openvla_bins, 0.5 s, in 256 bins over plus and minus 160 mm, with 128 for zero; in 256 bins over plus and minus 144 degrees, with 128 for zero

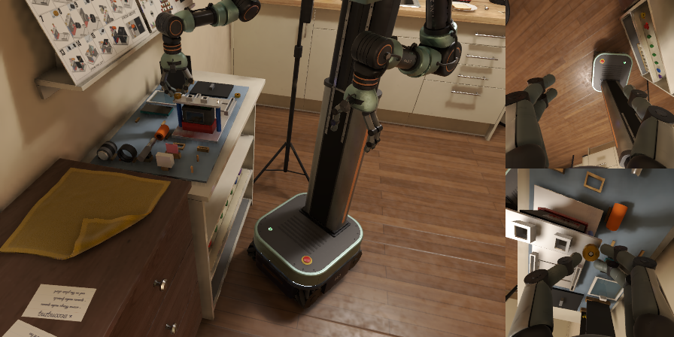R -275 -284 1309, -2 77 63, -98 10 -15, 21, tips 0 -20 144, 12 23 147, -12 13 143. L 267 -89 964, -2 77 63, -66 -49 57, 100, tips 0 60 146, 12 -58 147, -12 -58 147. Base. Camera 789, 2 -77 -63

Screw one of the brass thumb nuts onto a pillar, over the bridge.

128 128 129 128 124 125 55 128 127 128 128 128 128 128 131 129 128 128 128 128 128 128 203 128 128 128 128 128 128 128 128 128 128 128 128
